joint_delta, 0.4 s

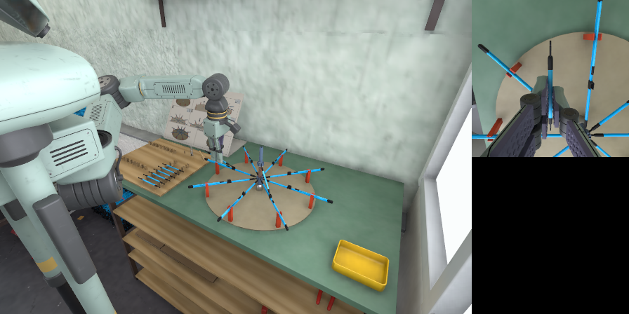R joints -52 108 75 120 68 95 19, 610 -74 142, 1 3 -100, 100 0 1, 3. Torso joints 597. Base. Camera 25 -530 562, 73 48 -50, 54 -84 -1

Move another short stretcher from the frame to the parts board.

R302405483506530507692497 B500500500
